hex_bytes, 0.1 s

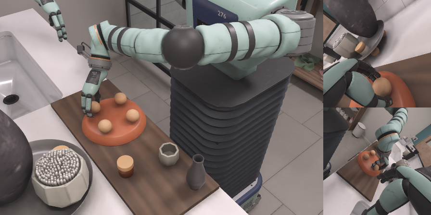R -318 499 892, 0 100 0, 55 0 -83, 81, tips 13 -10 103, 18 89 104, 3 90 105. L -194 633 689, -1 100 0, 25 1 97, 44, tips 13 -11 104, 17 -68 105, 4 -68 105. Base. Camera 696, 0 68 74, 100 0 0

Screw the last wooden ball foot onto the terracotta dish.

80080080080080080000080080080080080080080080080080B8077FD8008008007717FF7EA800800815800800812801800800800
